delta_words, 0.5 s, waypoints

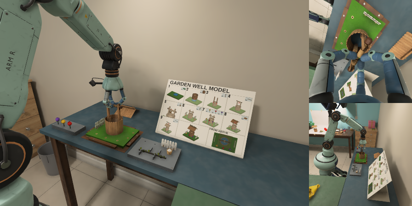R -185 300 679, 0 100 0, 39 0 92, 6, tips 0 -17 133, 7 5 131, -6 5 132. Base. Camera 454, 2 37 93, 100 -4 0

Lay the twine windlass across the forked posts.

R down 13 close 6t500504498i497498498m503497497 B500500500
